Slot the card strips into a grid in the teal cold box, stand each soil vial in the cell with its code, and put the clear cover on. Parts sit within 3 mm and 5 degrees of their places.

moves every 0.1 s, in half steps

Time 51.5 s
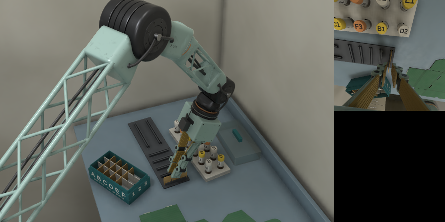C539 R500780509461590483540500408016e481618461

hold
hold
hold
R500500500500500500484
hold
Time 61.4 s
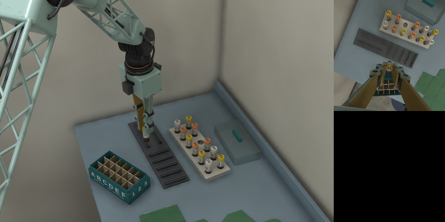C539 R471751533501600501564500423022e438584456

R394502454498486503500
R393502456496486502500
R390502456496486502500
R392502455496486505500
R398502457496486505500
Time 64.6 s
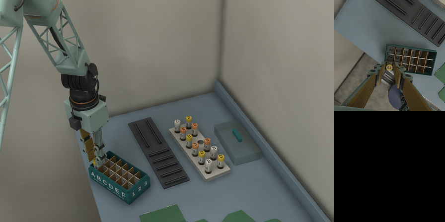C539 R431768516500600500577500436032e417581460

R551460538500508500500
R578482560499512502500
R589496568499514502500
R592504571500516500500
R592508571501516498500
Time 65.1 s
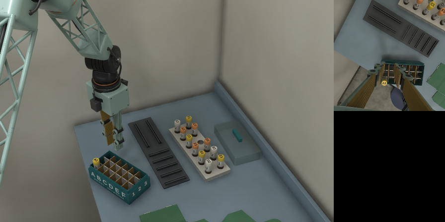C539 R449763530499600499570500428032e427585462

R594506572502516497500
R592506571502516497500
R592506571502516497500
R592508571504516498500
R592506571505516496500
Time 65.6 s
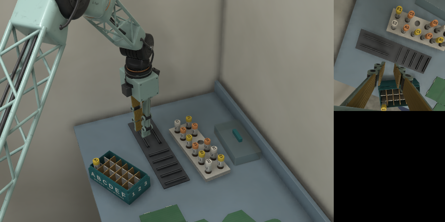C539 R472764549498600498559499419032e440599470

R592506571505514496500
R592506571502514497500
R592506571502516497500
R582512563504514495500
R571518552505512496500
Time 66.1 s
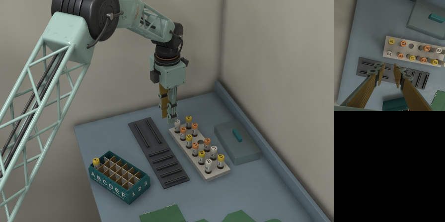C539 R495765566499600498548499412032e453617479

R547524537505508496500
R523526519
R505520506
R502510501
hold
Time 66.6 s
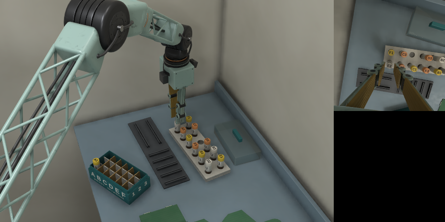C539 R502770571500600499545500410032e456625481

hold
R500516500
R500532500
R500536500
R500524500
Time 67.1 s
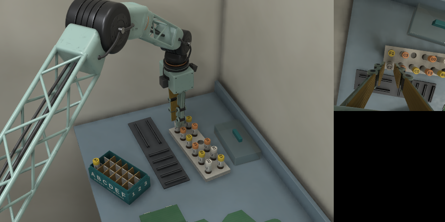C539 R502775571500600500545500410032e457627482

R500510500
hold
hold
hold
R500500500500500500487
hold
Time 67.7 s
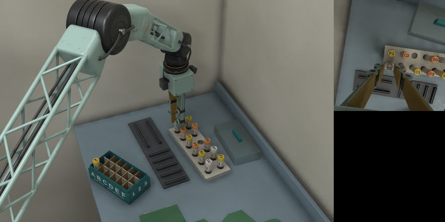C539 R502776571500600500545500410032e457627483

hold
hold
hold
hold
R500486500500500500496
R500464500
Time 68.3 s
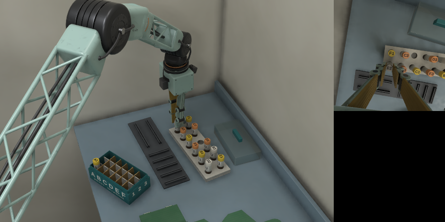C539 R502775571500600500545500410022e457627483

R500434500
R500410500
R493402490
R483408470499496502500
R466436445499490502500
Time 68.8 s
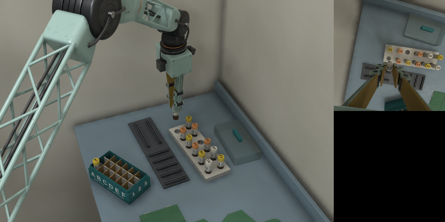C539 R500753567501600501546501411022e453613475

R451468424497486500500
R444492411497484500500
R442502407496484502500
R440500406495484504500
R439502408495484504500
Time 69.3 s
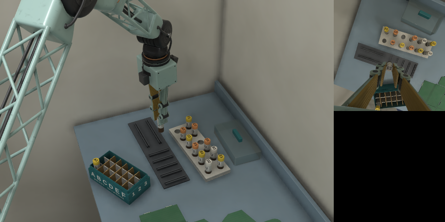C539 R485751544501600502558501419022e445592462

R439502408494484501500
R442502407496484502500
R442502407495484504500
R442502407495484504500
R441502409496484502500
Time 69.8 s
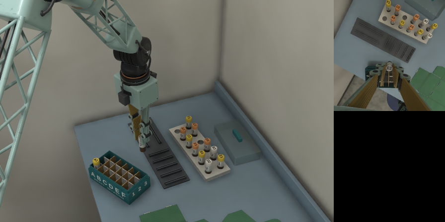C539 R470751520501600502570501428022e437578450

R442502410496484502500
R449504418496486502500
R458506432493488502500
R472510454496492502500
R485518479496496502500
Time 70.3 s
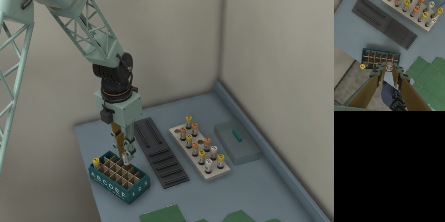C539 R459753503501600501577500436022e431570442

R496518495
hold
hold
hold
R499518502
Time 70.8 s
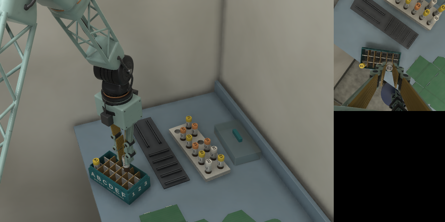C539 R459755503500600500577500436022e432571443

R497536500
R499550502
R500552497
R501552498
R500548500
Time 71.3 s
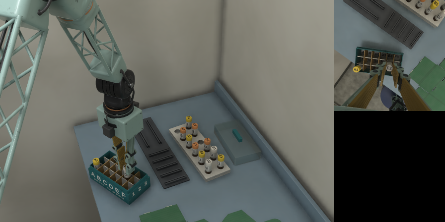C539 R459768503500600500577500436022e435578451

R500534500
R500522500
hold
hold
hold
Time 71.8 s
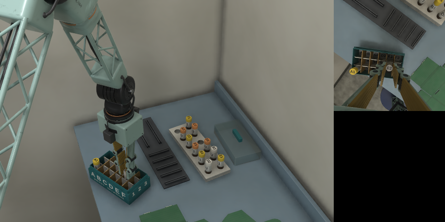C539 R459771503500600500577500436022e437581454

hold
R500500500500500500510
hold
hold
hold
R500496500
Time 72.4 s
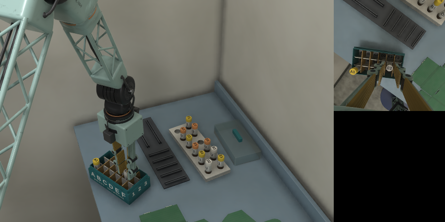C539 R459771503500600500577500436032e437581454

R500478500
R506458502
R536454509500504500500
R571468518500510500500
R595488523499514502500
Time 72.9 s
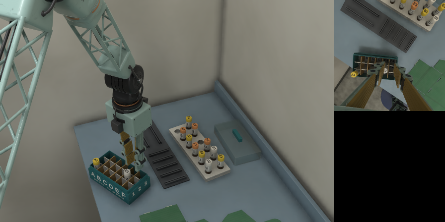C539 R468763505500600500574500433032e438578449

R604500524499516502500
R607504527500516500500
R608506525500516497500
R605504526501516496500
R605506526501516496500
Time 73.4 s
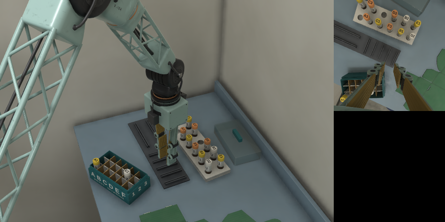C539 R495764512499600499563500423032e454586450

R605506526502516497500
R607506527502516497500
R607504524501516496500
R604504524501516496500
R603506526502514497500
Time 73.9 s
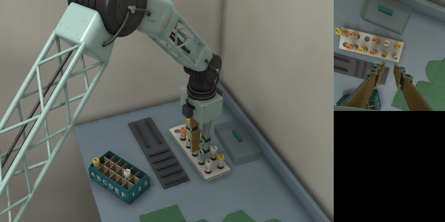C539 R522764519498600499551500414032e469597452

R601508525502514497500
R585514520501512496500
R563520516501510496500
R534524511
R514522505504502495500
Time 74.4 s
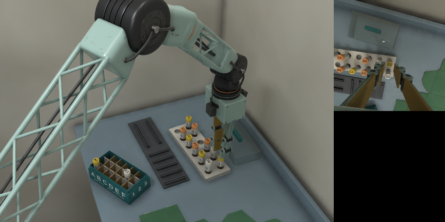C539 R539769523498600499544500410032e480609455

R502514501
hold
hold
hold
R500516500
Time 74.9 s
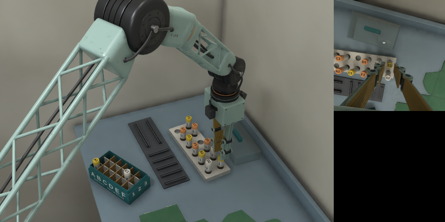C539 R539770523500600500544500410032e480609455

R500532500
R500536500
R500524500
hold
hold
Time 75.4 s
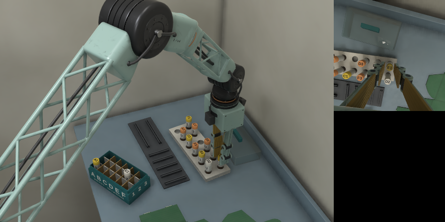C539 R539776523500600500544500410032e481613456

hold
R500500500
hold
hold
R501502498
hold
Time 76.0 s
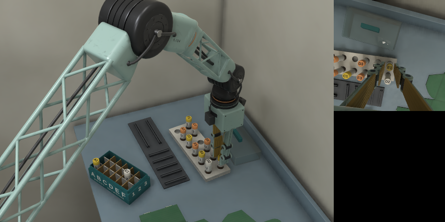C539 R539776523500600500544500410032e481613456

hold
hold
R500500500500500500487
hold
hold
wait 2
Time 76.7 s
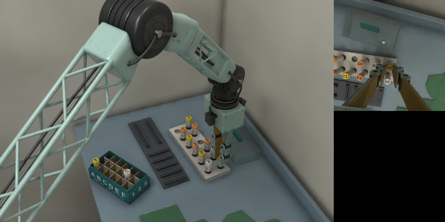C539 R539776523500600500544500410022e481613456

hold
R500494500500500500496
R500472500
R500446500
R498414499
R494398498
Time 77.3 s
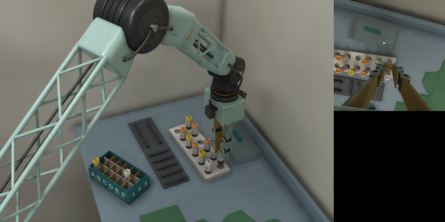C539 R539766523501600501544500410022e479607453

R467402491499496502500
R439426482499490502500
R410460473497486500500
R394486469497486500500
R388502467496486502500
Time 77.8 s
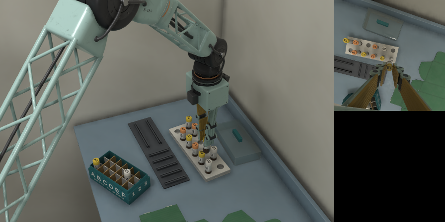C539 R522750517502600501551500414022e465589446

R386502466496484505500
R387502464496484505500
R389502465498484503500
R388502467498484503500
R388502467498484503500
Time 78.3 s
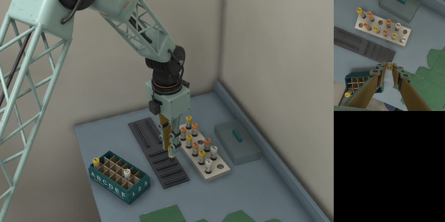C539 R493751508502600501563500422022e449577442

R388502467496484505500
R388502467496484505500
R389502465496484505500
R392504468499484504500
R404504471499486504500
